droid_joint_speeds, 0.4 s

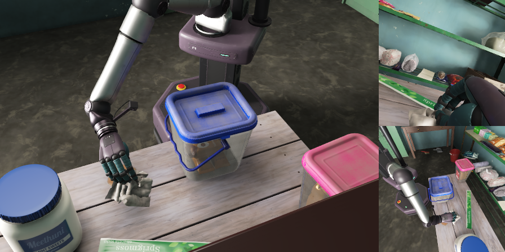R joints 14 69 -9 73 103 67 -120, 696 -3 98, 24 58 -78, 74 41 53, 0, tips 17 50 120, 22 61 126, 4 59 124, -12 55 122, -28 57 109. Torso joints 383. Camera 1250 392 935, -67 -27 -69, -38 92 1

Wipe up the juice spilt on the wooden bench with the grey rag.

[0.13, 0.23, -0.03, -0.08, -0.12, 0.24, -0.46, 1.00, 0.000, 0.000, 0.000, 0.000, 0.000, 0.000, 0.000, 0.000, 0.000, 0.000, 0.000, 0.000, 0.000, 0.000, 0.000, 0.000]
